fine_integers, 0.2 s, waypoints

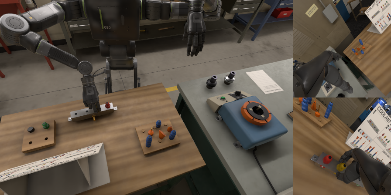R 438 -100 901, -1 -1 -100, 98 21 -1, 34, tips 15 22 124, 24 71 126, 6 71 126, -10 40 66, -21 39 60. L 335 351 1223, 0 0 -100, -100 0 0, 96, tips 15 12 123, 21 -106 124, 4 -106 125, -13 -107 122, -28 -104 102. Base. Camera 967 97 1640, -62 9 -78, 7 100 6
43800,-9976,90102,-19710,-24417,232,3432,1497,2198,12447,2386,7112,12554,646,7148,12570,-993,4024,6613,-2095,3867,5978,33489,35131,122273,22182,-22199,-13,9600,1504,1200,12308,2108,-10565,12424,399,-10619,12530,-1253,-10690,12154,-2813,-10437,10222,0,0,0

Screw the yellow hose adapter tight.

43993,-10161,90130,-15521,-27254,126,3439,1485,2177,12448,2311,7192,12550,646,7156,12569,-995,4023,6610,-2066,3870,5995,33485,35088,122305,22190,-22204,-24,9600,1505,1200,12308,2108,-10564,12424,399,-10619,12530,-1253,-10690,12154,-2813,-10437,10222,0,-1,0
